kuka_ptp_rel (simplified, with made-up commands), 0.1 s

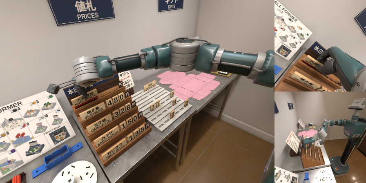R joints 94 -9 -92 60 42 -75 74, 687 202 220, 28 -7 -96, 96 2 28, 3, tips 15 37 124, 24 54 126, 6 55 125, -10 42 56, -22 42 51. Torso joints 687. Base. Camera 152 292 519, 68 -49 -54, -63 -77 -9

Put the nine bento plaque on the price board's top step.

PTP_REL {A1 -0.03, A2 0.13, A3 -0.01, A4 0.20, A5 -0.04, A6 -0.04, A7 0.06}
GRIP(0.0)
